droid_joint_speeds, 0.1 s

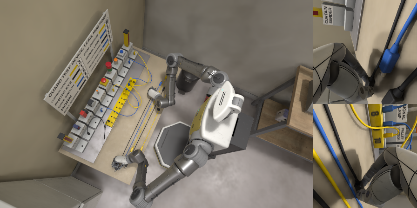R joints 60 32 -122 109 19 -107 106, 482 -229 17, 3 -71 -71, 100 0 4, 2, tips 16 35 134, 17 60 135, 7 47 77, -11 43 69. L joints 36 64 -100 105 -10 -82 86, 483 472 17, 3 71 -71, -100 0 -4, 3, tips 16 -35 134, 17 -60 135, 7 -48 78, -11 -44 70. Torso joints 871. Base. Camera 341 439 1580, 4 -34 -94, -91 -40 10

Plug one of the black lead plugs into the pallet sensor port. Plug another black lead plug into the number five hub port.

[0.00, 0.00, 0.00, 0.00, 0.00, 0.00, 0.00, 1.00, 0.000, 0.000, 0.000, 0.000, 0.000, 0.000, 0.000, 0.000, -0.015, 0.000, 0.000, 0.000, 0.00, 0.00, 0.00, 0.00, 0.00, 0.00, 0.00, 1.00, 0.000, 0.000, 0.000, 0.000, 0.000, 0.000, 0.000, 0.000, 0.000, 0.000, -0.001, -0.011, 0.000, 0.000, 0.000, 0.00]
